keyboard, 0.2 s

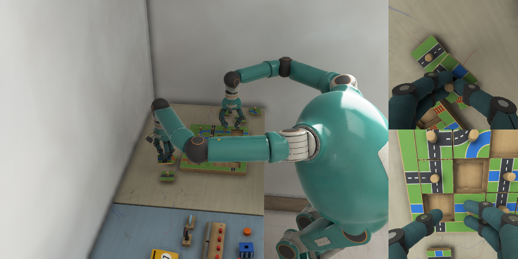R 148 1128 1696, 1 100 0, -99 1 11, 27, tips 0 -23 145, 12 21 147, -12 22 146. L -154 1119 1458, -1 100 -1, -71 0 70, 3, tips 0 9 145, 12 -9 147, -12 -12 146. Base. Camera 1199, -1 56 83, 100 2 0

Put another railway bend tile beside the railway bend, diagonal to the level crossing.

R> a15 w50 L> d48 w37 e4 x2
